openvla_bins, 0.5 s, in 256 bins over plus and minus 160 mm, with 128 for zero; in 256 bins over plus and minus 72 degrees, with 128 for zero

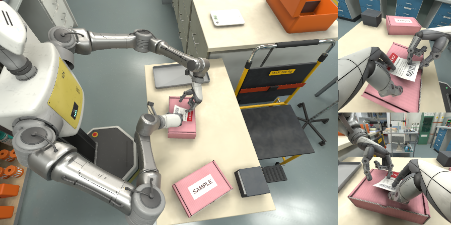R 35 14 987, 12 -12 99, 99 5 -11, 7, tips 16 33 134, 17 66 136, 7 47 78, -10 44 71. L 84 -39 1022, -62 53 58, -53 -82 19, 33, tips 13 -16 134, 17 -83 135, 6 -47 80, -11 -44 71. Base. Camera 1728, 0 -48 -88

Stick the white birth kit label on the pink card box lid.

138 131 141 135 107 133 14 127 129 127 128 128 128 128 128 129 128 128 129 128 128 128 128 128 128 97 128 128 128 127 127 128 128 128 128 128 128 128 128 128 128
